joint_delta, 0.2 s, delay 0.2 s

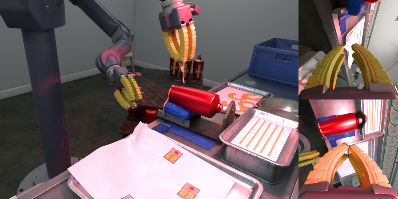R joints 109 -22 121 88 -75 -66 90, 719 -368 269, 32 -6 -95, 63 -73 25, 0. L joints 53 -6 -93 83 12 -56 2, 555 -335 82, 61 -65 -45, 41 -22 88, 21. Camera 702 -1077 449, -11 90 -42, 99 14 4

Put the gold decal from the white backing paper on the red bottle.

R522496594481488652508500 L515607511659539440501499
